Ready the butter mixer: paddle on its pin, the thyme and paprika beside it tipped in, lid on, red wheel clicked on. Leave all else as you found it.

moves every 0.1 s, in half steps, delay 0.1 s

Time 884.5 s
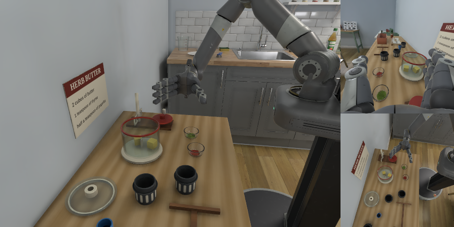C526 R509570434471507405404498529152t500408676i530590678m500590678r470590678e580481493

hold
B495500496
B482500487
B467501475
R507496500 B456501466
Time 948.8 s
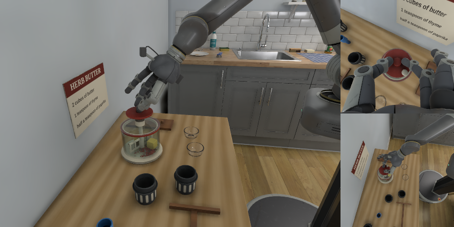C526 R477564406440578481471501596023t500476675i530595676m500522678r470599675e602463440

R530444510t500477500i500522487m500522500r500515491
R548438513t500473500i500519488m500526500r500514490
R560440520t500472500i500513490m500527500r500513490
R565446520t500477500i500507494m500522500
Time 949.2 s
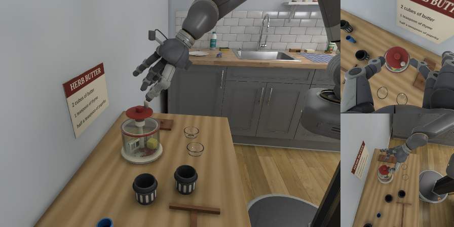C526 R485552409440578481471500596073t500451676i530619662m500548678r470616664e612457441

R559454518t500485500i500504496r500506495
R540470512
R525482506
R510492503r500501499
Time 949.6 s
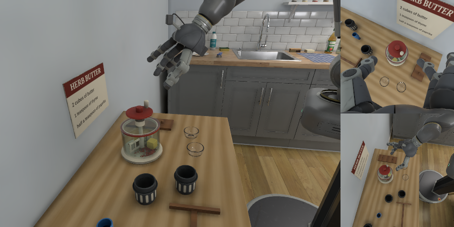C526 R496543412440578481471500596109t500433676i530624657m500565678r470624658e626451440

Ri500501500
hold
hold
Rr500502498
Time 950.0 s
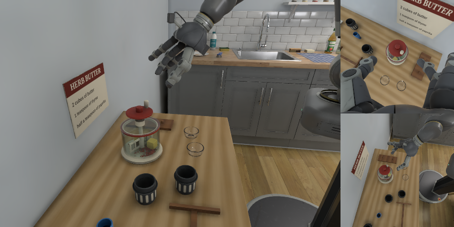C526 R496543413440578481471500596109t500433676i530625657m500565678r470623658e628451439

R502500501
hold
hold
hold
hold
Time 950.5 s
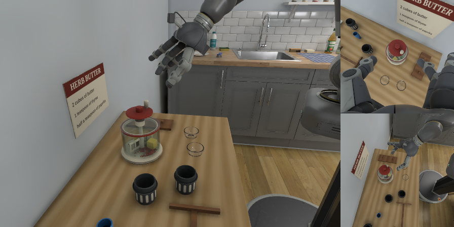C526 R497543413440578481471500596109t500433676i530625657m500565678r470623659e628451439

hold
hold
hold
hold
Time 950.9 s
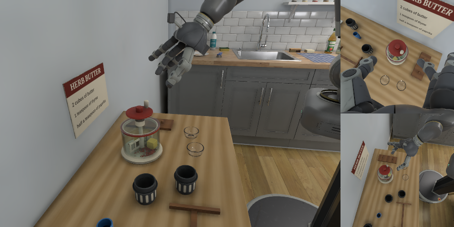C526 R497543413440578481471500596109t500433676i530625657m500565678r470623659e628451439

done
